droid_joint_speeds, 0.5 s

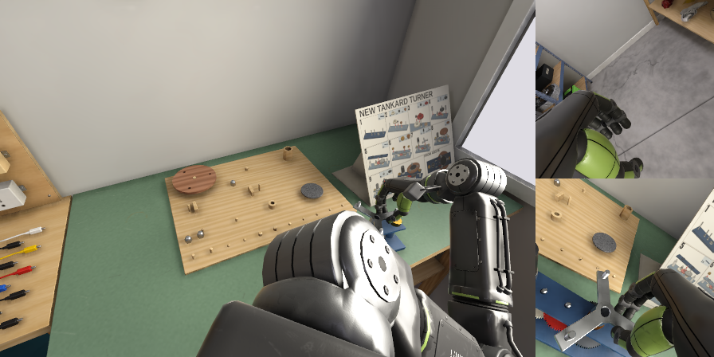R joints -45 6 109 112 71 -91 -22, -78 -590 112, 8 4 -100, 61 -79 2, 13, tips 15 33 124, 23 61 125, 7 61 125, -10 42 56, -22 42 51. L joints -47 59 93 131 68 -109 41, 222 533 284, 1 0 -100, -71 -71 -1, 41, tips 15 -19 124, 21 -75 125, 4 -75 125, -13 -75 121, -28 -76 109. Torso joints 465. Base. Head -70 40. Camera 46 -79 594, 26 -72 -64, -94 -34 0

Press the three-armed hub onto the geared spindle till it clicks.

[0.01, -0.02, -0.01, 0.00, -0.01, 0.02, -0.02, 1.00, 0.000, 0.000, 0.000, 0.000, 0.000, 0.000, 0.000, 0.000, 0.000, 0.000, 0.000, 0.000, 0.000, 0.000, 0.000, 0.00, 0.00, 0.00, 0.00, 0.00, 0.00, 0.00, 0.58, 0.000, 0.000, 0.000, 0.000, 0.000, 0.000, 0.000, 0.000, 0.000, 0.000, 0.000, 0.000, 0.000, 0.000, 0.000, 0.000, 0.000, 0.000, 0.000, 0.00, 0.00]
